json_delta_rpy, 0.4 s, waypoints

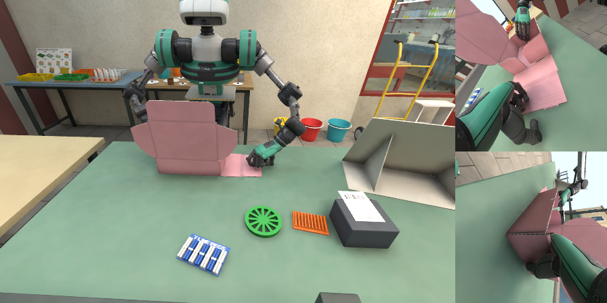R 499 -132 804, 59 -2 -80, -1 100 -3, 4, tips 12 43 124, 21 62 124, 4 62 124, -12 62 122, -27 64 109. L 493 277 777, 2 -8 -100, -28 96 -8, 26, tips 17 -19 106, 16 -75 107, 6 -44 75, -10 -40 66, -21 -39 59. Base. Camera 1207 198 1297, -84 -7 -53, -8 100 1

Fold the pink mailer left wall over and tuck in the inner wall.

{"right": {"position": {"x": 0.5, "y": -1.0, "z": -14.0}, "rotation": {"roll": -0.5, "pitch": -0.1, "yaw": 0.3}, "grip": 0.00, "thumb": {"thumb_x": 5.2, "thumb_y": 24.0, "thumb_z": -10.9}, "index": {"index_x": -0.9, "index_y": -10.1, "index_z": -2.8}, "middle": {"middle_x": 0.3, "middle_y": -3.8, "middle_z": -1.3}, "ring": {"ring_x": 0.3, "ring_y": -2.8, "ring_z": -0.8}, "little": {"little_x": 0.1, "little_y": -0.3, "little_z": -0.1}}, "left": {"position": {"x": -0.2, "y": -10.6, "z": -2.3}, "rotation": {"roll": -0.2, "pitch": 0.3, "yaw": -0.1}, "thumb": {"thumb_x": 1.0, "thumb_y": 0.0, "thumb_z": 1.0}, "index": {"index_x": 0.0, "index_y": -0.1, "index_z": 0.1}, "middle": {"middle_x": 0.0, "middle_y": 0.0, "middle_z": 0.1}, "ring": {"ring_x": 0.2, "ring_y": -0.1, "ring_z": 0.6}, "little": {"little_x": 0.2, "little_y": 0.0, "little_z": 0.0}}}
